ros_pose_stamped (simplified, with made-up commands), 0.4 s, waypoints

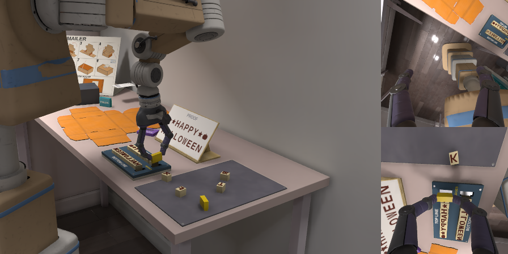R 341 -241 51, 9 -5 -99, -87 48 -10, 26, tips 0 -21 145, 0 21 146. L 282 203 368, 0 0 -100, 0 -100 0, 126, tips 0 75 146, 0 -74 147. Base. Camera -636 -821 515, 85 41 -32, 44 -90 1
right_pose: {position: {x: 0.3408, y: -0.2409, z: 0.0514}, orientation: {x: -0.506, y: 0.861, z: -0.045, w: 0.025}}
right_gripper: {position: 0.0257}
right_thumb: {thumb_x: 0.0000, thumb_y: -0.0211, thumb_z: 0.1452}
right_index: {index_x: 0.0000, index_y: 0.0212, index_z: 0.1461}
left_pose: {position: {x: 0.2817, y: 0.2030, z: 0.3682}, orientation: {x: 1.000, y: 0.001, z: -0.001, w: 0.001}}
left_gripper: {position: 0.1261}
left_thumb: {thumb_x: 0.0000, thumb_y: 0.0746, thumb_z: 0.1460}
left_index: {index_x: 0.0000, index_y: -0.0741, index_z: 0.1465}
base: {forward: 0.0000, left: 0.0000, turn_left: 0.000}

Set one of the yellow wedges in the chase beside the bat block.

right_pose: {position: {x: 0.3390, y: -0.2401, z: 0.0393}, orientation: {x: -0.504, y: 0.862, z: -0.045, w: 0.026}}
right_gripper: {position: 0.0114}
right_thumb: {thumb_x: 0.0000, thumb_y: 0.0032, thumb_z: 0.1343}
right_index: {index_x: 0.0000, index_y: -0.0142, index_z: 0.1282}
left_pose: {position: {x: 0.2817, y: 0.2024, z: 0.3683}, orientation: {x: 1.000, y: 0.001, z: -0.001, w: 0.001}}
base: {forward: 0.0000, left: 0.0001, turn_left: 0.001}
